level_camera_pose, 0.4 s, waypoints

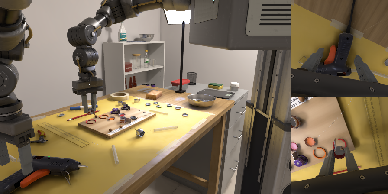R -227 285 811, 0 100 0, -74 0 -67, 25. L -310 292 437, 0 100 0, -90 0 44, 75. Base. Camera 357, 0 28 96, 100 0 0
R443571453500600500426500433025 L422573359500600500410500544075 B500500500

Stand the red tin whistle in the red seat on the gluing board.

R443575453500600500426500433021
